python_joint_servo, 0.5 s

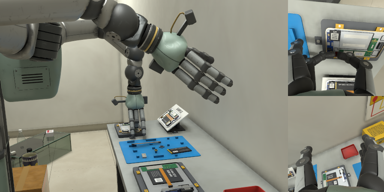R joints 75 126 -64 143 -38 -12 -131, 440 -486 1189, 86 -9 -50, -29 -90 -33, 126, tips 0 -75 145, 23 74 147, 0 74 147, -23 74 147. L joints 96 40 -115 118 -70 -4 71, 426 187 879, -3 1 -100, 10 99 1, 3, tips 0 12 129, 23 -86 141, 0 -9 131, -23 -87 141. Torso joints 760. Base. Camera 82 -1180 1298, 27 94 -20, 96 -28 -4
right.servo_j([1.307, 2.198, -1.114, 2.491, -0.659, -0.210, -2.285])
right.gripper.move(0.126)
right.move_thumb(0.000, -0.075, 0.145)
right.move_index(0.023, 0.074, 0.147)
right.move_middle(0.000, 0.074, 0.147)
right.move_ring(-0.023, 0.074, 0.147)
left.servo_j([1.681, 0.690, -2.011, 2.062, -1.222, -0.075, 1.232])
left.gripper.move(0.003)
left.move_thumb(0.000, 0.012, 0.129)
left.move_index(0.023, -0.086, 0.141)
left.move_middle(0.000, -0.009, 0.131)
left.move_ring(-0.023, -0.087, 0.141)
torso.move(0.760)
base.move(0.000, 0.000, 0.000)

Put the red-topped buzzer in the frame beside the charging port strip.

left.servo_j([1.662, 0.702, -2.016, 2.072, -1.196, -0.119, 1.217])
left.gripper.move(0.000)
left.move_thumb(0.000, 0.009, 0.127)
left.move_middle(0.000, -0.005, 0.129)
left.move_ring(-0.023, -0.087, 0.140)
